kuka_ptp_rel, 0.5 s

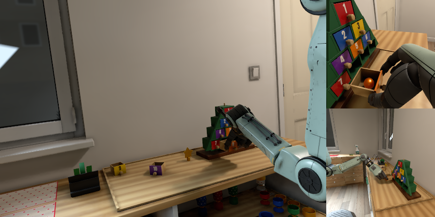R joints 65 1 114 -31 -72 90, 233 -536 85, 38 -51 -78, -80 -60 0, 29, tips 22 23 149, 23 88 150, 8 54 76, -13 52 67. Torso joints 618. Base. Camera 372 508 391, 16 -98 -10, -98 -15 -10

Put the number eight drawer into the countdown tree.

PTP_REL {A1 3.24, A2 4.02, A3 -5.55, A4 0.00, A5 1.80, A6 0.47}
GRIP(14.1)
